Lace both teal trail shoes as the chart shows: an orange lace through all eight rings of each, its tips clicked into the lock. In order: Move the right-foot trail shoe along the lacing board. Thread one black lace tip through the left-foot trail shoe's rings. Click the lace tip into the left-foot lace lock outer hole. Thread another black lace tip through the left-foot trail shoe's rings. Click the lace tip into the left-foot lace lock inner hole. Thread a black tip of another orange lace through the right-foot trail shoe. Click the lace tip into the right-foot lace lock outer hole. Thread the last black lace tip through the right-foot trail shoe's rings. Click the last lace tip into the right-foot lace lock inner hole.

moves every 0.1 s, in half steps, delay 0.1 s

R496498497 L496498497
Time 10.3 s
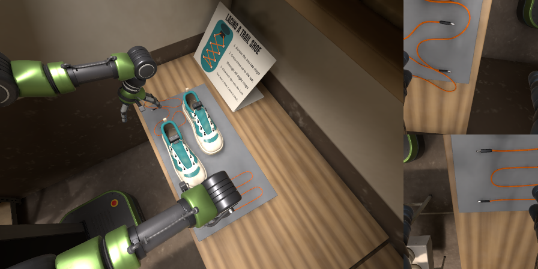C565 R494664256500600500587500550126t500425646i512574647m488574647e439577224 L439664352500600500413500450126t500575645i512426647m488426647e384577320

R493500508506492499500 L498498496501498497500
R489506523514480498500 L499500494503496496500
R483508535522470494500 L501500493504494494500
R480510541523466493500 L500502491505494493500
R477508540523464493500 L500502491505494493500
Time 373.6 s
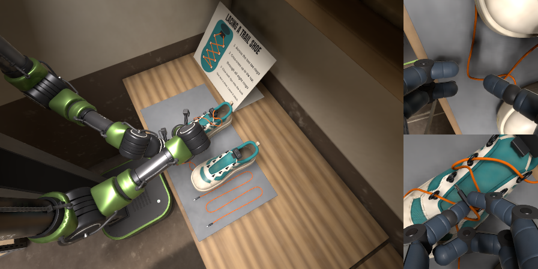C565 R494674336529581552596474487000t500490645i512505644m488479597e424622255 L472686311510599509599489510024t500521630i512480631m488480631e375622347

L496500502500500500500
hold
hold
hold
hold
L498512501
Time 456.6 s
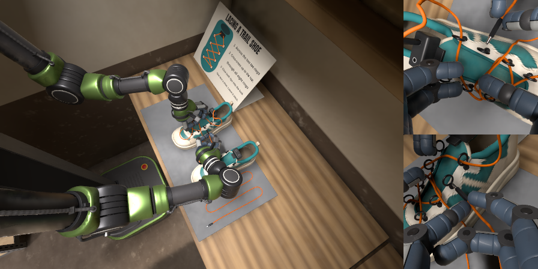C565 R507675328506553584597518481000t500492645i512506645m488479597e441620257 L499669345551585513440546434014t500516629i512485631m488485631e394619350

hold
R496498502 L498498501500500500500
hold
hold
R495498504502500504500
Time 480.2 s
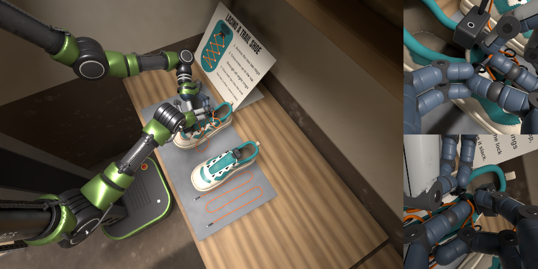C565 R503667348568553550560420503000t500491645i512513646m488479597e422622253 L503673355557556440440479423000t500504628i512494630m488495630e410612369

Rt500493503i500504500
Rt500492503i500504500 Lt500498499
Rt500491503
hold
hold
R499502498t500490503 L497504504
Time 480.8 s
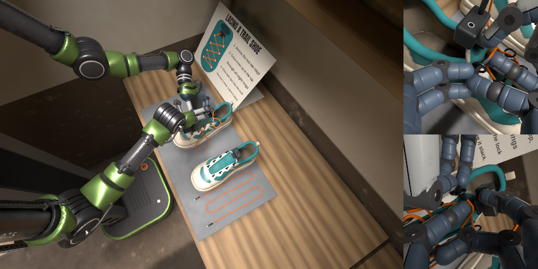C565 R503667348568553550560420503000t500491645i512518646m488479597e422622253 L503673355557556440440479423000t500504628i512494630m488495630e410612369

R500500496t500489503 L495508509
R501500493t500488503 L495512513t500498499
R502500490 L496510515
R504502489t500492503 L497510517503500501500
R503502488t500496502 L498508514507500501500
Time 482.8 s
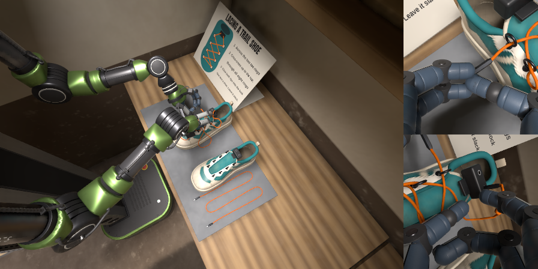C565 R506664342568553550560420503000t500489646i512518647m488479597e420622251 L496673365569572511484530406000t500504628i512495630m488495630e378622352

R497476495507500510500 L488476508545490487500
R499472503514502520500 L488474508546494489500
R498470510519502531500 L488470508548496493500
R497468517524502535500 L488466508547498495500
R495468522525500539500 L490464507548498493500
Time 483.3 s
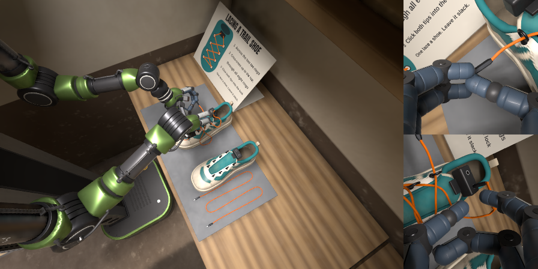C565 R506658341562558554570429496000t500489646i512518646m488479597e422622253 L494667368573556539493563422000t500504628i512495630m488495630e368622350

R494468525524500542500 L489466505548498493500
R492468526524498542500 L489466505547500491500
R492468526524496542500 L488464508544500490500
R492470526524494540500 L486466511540500490500
R492470526522492541500 L480466518532502487500
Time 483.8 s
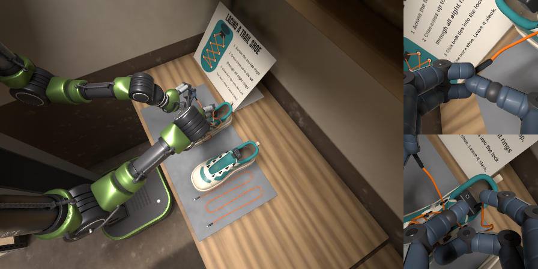C565 R504652347543563565588455486000t500489646i512518647m488479597e428622258 L492659370575536555498585448000t500504628i512495630m488495630e364622351

R492468526522490541500 L476466525524504486500
R487470528522490541500 L473466531519506484500
R481472534522488541500 L473468531515506484500
R472476538520486541500 L472468534513506485500
R465478543520486541500 L472466534514506487500
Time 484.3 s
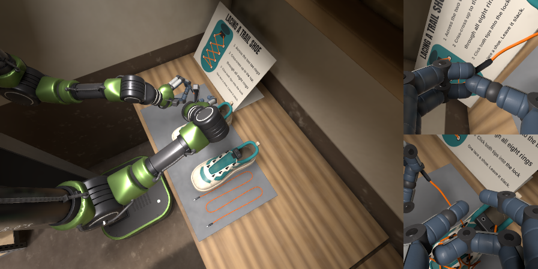C565 R501645354519561577598485488000t500489646i512518647m488479597e437621263 L488651376580518557506592462000t500504628i512495630m488495630e355621350

R460482546518484542500 L471466536512506488500
R458486547516484543500 L469466537510504489500
R458492547514484542500 L469464537510504489500
R458496547512484543500 L469464537510504489500
R458498547512484543500 L471464536510504489500
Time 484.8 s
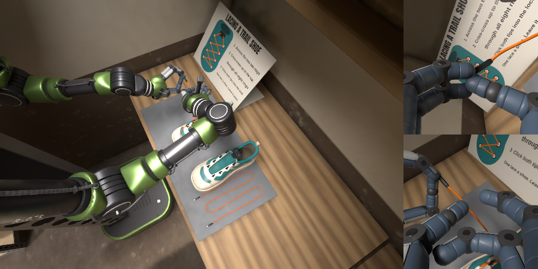C565 R494642363494554584599514498000t500489646i512518647m488479597e443619267 L482645383583508555512594469000t500504628i512495630m488495630e348620348

R458500547510484544500 L472468534511504490500
R460500546508486545500 L478476524
R463500542507486541500 L487486511505502496500
R474500528505490529500
hold
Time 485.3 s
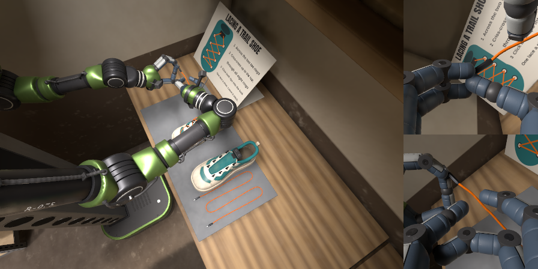C565 R485642373469542586589545510000t500489646i512518647m488479597e450615275 L477639389585500553516595474000t500504628i512495630m488495630e343618344

L499500498
hold
hold
hold
R495498507502500499500
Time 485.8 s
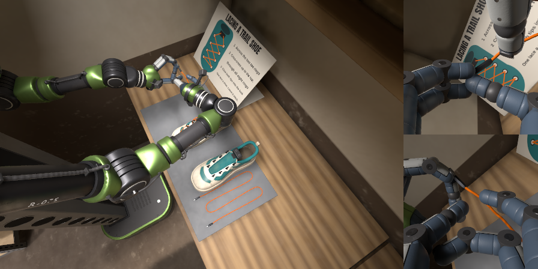C565 R483642375465539585586550513000t500489646i512518647m488479597e451614276 L477639389585499553517595474000t500504628i512495630m488495630e343618344

R489496514504500500500
R485494520506500499500
R486494522
R489500519504500498500 L497498499
R494506514
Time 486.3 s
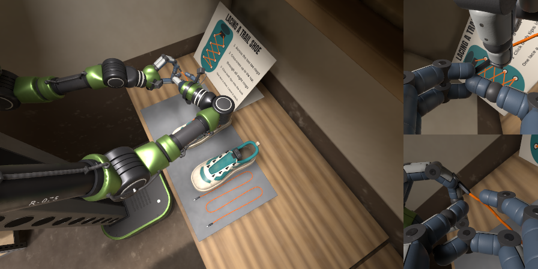C565 R481642379465536586586549514000t500489646i512518647m488479597e451614278 L478639389585499553517595474000t500504628i512495630m488495630e343618344

R497508508
R503504505
hold
hold
hold
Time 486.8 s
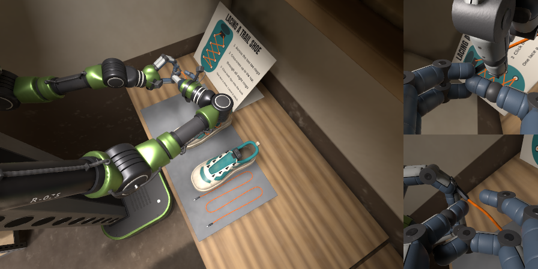C565 R481643381465536587586549515000t500489646i512518647m488479597e452613279 L477639389585499553517595474000t500504628i512495630m488495630e343618344

Rt500503499i500497501
Ri500496500
Ri500496500
Ri500495499
Ri500495499
Ri500495499
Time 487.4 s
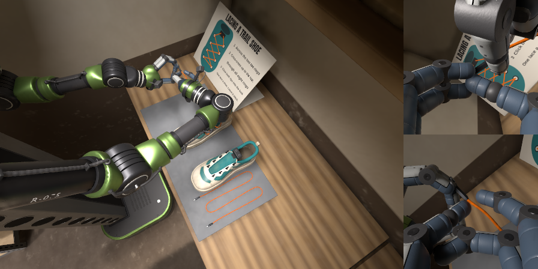C565 R481643381465536586586549514000t500492645i512514647m488479597e452613279 L477639389585499553517595474000t500504628i512495630m488495630e343618344

Ri500495499
Ri500495498
Ri500495498
Ri500496499
hold
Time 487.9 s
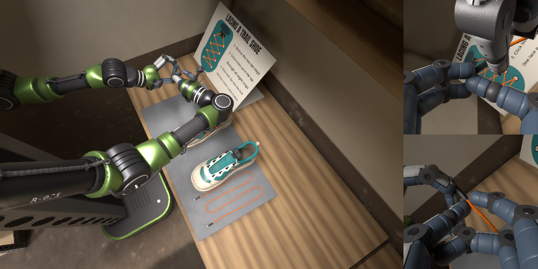C565 R481643381465536586586549514000t500492645i512507645m488479597e452613279 L477639389585499553517595474000t500504628i512495630m488495630e343618344

hold
Lt500500499i500501499m500501500
Lt500505501i500496500m500496501
Lt500511501i500491500m500491500
Lt500512502i500490501m500490501
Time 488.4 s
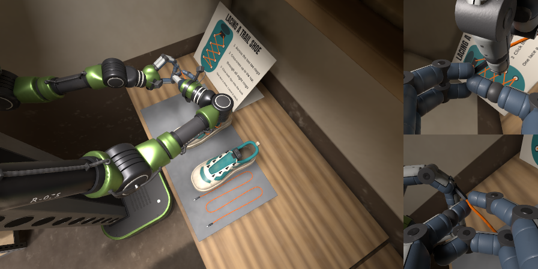C565 R481643381465536586586549514000t500492645i512506645m488479597e452613279 L477639389585499553517595474000t500508628i512492630m488492630e343618344

Li500493500m500493500
hold
hold
Li500499500
hold
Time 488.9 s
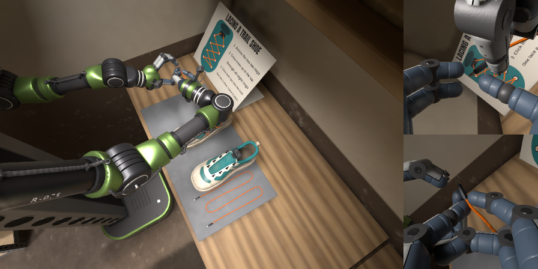C565 R481643381465536586586549514000t500492645i512506645m488479597e452613279 L477639389585499553517595474014t500516630i512485630m488485630e343618344

hold
hold
hold
L495498498
L488498494
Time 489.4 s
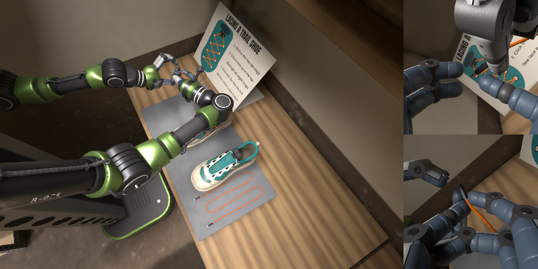C565 R481643381465536586586549514000t500492645i512506645m488479597e452613279 L477639389585499553517595474014t500517630i512485630m488485630e343618344

L481496493
L477494493
L476492496
L476490501
L480492501
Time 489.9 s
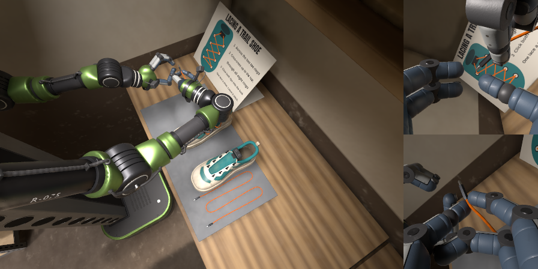C565 R481643381465536586586549514000t500492645i512506645m488479597e452613279 L473638388585499553517595474014t500517630i512485630m488485630e339617343

L487494500
hold
L497498499
hold
hold
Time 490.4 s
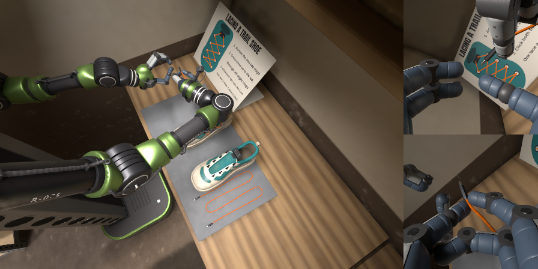C565 R481643381465536586586549514000t500492645i512506645m488479597e452613279 L472637389585499553517595474014t500517630i512485630m488485630e338616342

hold
hold
hold
R506500490504500485500 L509504496495502504500
R513502481505502469500 L519510493491506509500
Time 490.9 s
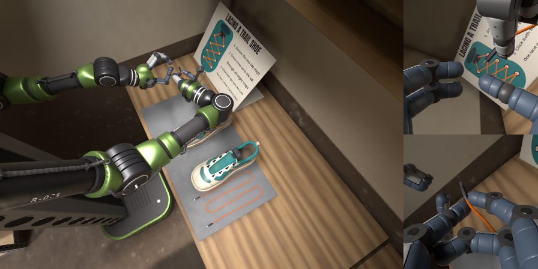C565 R481643381465536586586549514000t500492645i512506645m488479597e452613279 L472637389585499553517595474014t500517630i512485630m488485630e338616342

R520504473506502457500 L529514491488508512500
R522506472507500454500 L531514492489510514500
R522506472507498454500 L531514492489510514500
R522506472507498454500 L531514492488512512500
R523504474506498453500 L531514492488512512500
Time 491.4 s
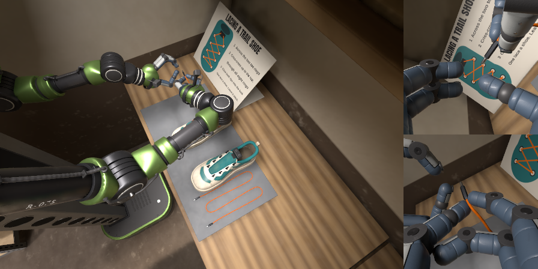C565 R486644375477540588597520516000t500492645i512506645m488479597e449615275 L478641387587511547507594466014t500517630i512485630m488485630e344618343

R522504472504496454500 L530514492486512513500
R523504474504494454500 L530514492488512512500
R523504474502492454500 L528514493487512511500
R523506474502490454500 L530514492487514511500
R521506474502490454500 L528514493487514511500
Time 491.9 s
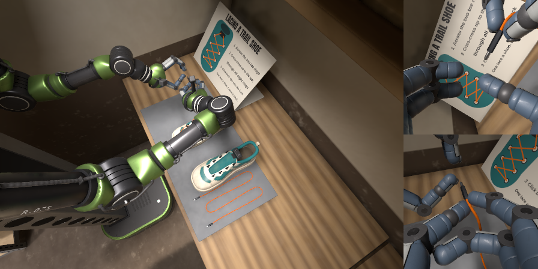C565 R491646370488543589597486520000t500492645i512506645m488479597e446617272 L485644385590523538495590457014t500517630i512485630m488485630e353621345

R519506480501488455500 L528514493487514511500
R515508486501488455500 L525512492487514511500
R513510489499486456500 L525512492486514509500
R511512490499484456500 L524510495486516509500
R509510491499482456500 L524512495488516508500
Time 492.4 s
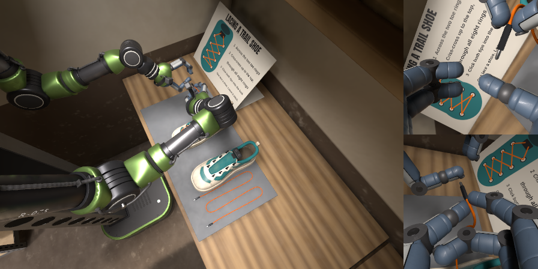C565 R496648366495545589583453529000t500492645i512506645m488479597e444618270 L491648384591533524483584449014t500517630i512485630m488485630e363622348

R509508491497482457500 L524510495488516508500
R512506492497482457500 L524512495488514508500
R512504492497482457500 L523510493488516508500
R511500490495480458500 L522510494486516509500
R509498491495480458500 L520510495486516507500
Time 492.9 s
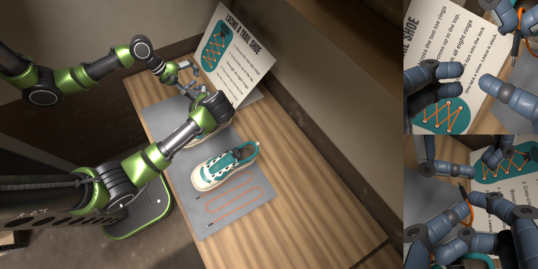C565 R498650365497548588562432539000t500492645i512506645m488479597e443618270 L496650382591539512473579445014t500517630i512485630m488485630e370622350

R509496491495480458500 L521510497486514507500
R507496492495480458500 L520510495487514506500
R506492490493478459500 L521508497487516506500
R506490490493478459500 L520508495487516506500
R507488492493478461500 L520508495486516507500
